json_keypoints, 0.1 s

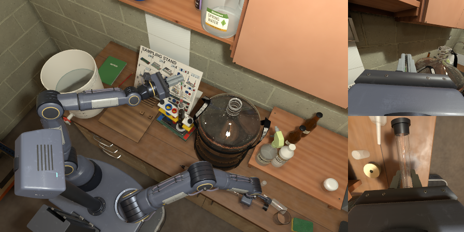R 397 -623 54, 1 -10 -100, -100 -5 -1, 27. L 587 -120 526, 82 -58 0, -58 -82 0, 5. Base. Camera 8 -456 1448, 39 25 -89, 51 -86 -2
{"right": {"points": [395.8, -611.2, 173.0, 420.6, -621.5, 53.7, 374.1, -624.1, 53.4]}, "left": {"points": [489.5, -50.6, 526.1, 580.1, -130.3, 525.7, 594.6, -110.0, 525.7]}, "base": [0.0, 0.0, 0.000]}

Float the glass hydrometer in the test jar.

{"right": {"points": [396.2, -614.9, 142.7, 406.6, -624.9, 23.2, 386.6, -625.8, 23.2]}, "left": {"points": [489.6, -50.4, 521.2, 580.1, -130.3, 520.7, 594.8, -109.6, 520.8]}, "base": [0.0, 0.1, 0.000]}
